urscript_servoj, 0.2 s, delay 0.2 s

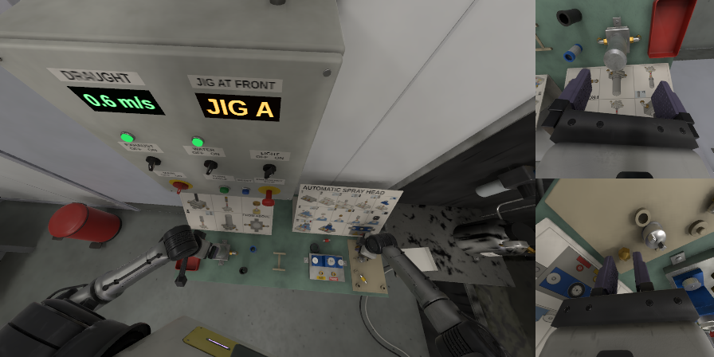R joints 29 43 -68 69 56 -55 -53, 430 -372 42, 0 0 -100, -99 16 0, 26. L joints -25 40 -18 141 26 -99 41, 196 264 245, 0 0 -100, 0 100 0, 94. Torso joints 517. Base. Camera 219 20 939, 41 14 -90, 32 -95 0
servoj([0.5064, 0.7509, -1.1866, 1.1965, 0.9720, -0.9555, -0.9263]) # right
rq_move(183) # right
servoj([-0.4432, 0.7031, -0.3119, 2.4611, 0.4464, -1.7354, 0.7213]) # left
rq_move(0) # left
set_torso([0.517])
set_base([0.000, 0.000, 0.0000])

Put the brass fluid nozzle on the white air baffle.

servoj([0.4996, 0.7089, -1.1893, 1.1115, 0.9800, -0.9162, -0.9743]) # right
